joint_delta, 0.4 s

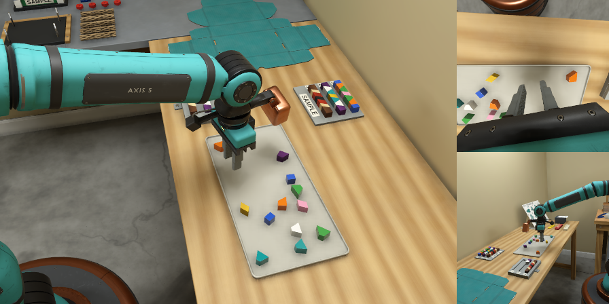R joints 9 -4 113 1 71 -2, 594 -82 73, 0 1 -100, 13 99 1, 29. Camera 215 -580 758, 41 55 -73, 80 -60 0

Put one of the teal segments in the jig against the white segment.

R640490518493492730500
